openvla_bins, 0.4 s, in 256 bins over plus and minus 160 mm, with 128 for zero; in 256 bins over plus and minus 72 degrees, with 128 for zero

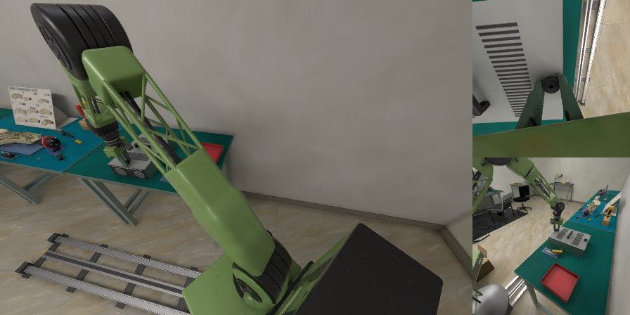R -589 32 859, 0 74 67, 0 67 -74, 27. Camera 693, 0 -74 -67

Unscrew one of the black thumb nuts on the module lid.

128 128 128 129 82 85 51
